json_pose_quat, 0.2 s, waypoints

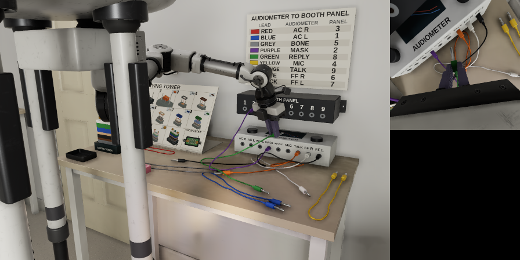R 735 -261 129, 32 -14 -94, -40 -92 0, 12. Base. Camera -361 -603 438, 82 51 -26, 52 -85 -1
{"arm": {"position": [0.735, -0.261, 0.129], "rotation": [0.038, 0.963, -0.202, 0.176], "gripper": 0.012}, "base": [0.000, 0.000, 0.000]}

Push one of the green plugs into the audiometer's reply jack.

{"arm": {"position": [0.743, -0.256, 0.086], "rotation": [0.013, 0.982, -0.060, 0.179], "gripper": 0.000}}
